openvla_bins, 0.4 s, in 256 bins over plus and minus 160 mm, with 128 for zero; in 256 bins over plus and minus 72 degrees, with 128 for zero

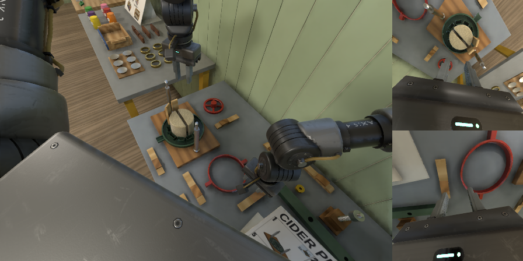R 197 184 578, 1 48 88, -66 -65 36, 46. L -44 -185 579, 0 57 82, -88 -39 27, 34. Base. Camera 683, 0 -57 -82

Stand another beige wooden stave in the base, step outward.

141 144 129 121 133 138 107 128 128 128 128 128 128 78 128 128 128
